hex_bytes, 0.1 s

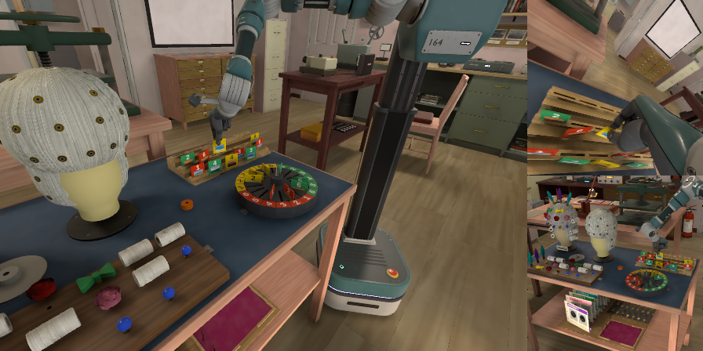R -143 318 778, -6 99 9, -45 -10 89, 0, tips 15 39 124, 17 51 125, 7 44 70, -9 40 63, -21 39 56. Base. Camera 414, 2 50 87, 100 -4 0

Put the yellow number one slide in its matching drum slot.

7D7703740801817868FFF8008008008008008008008008008017FF7EF800800800800800800
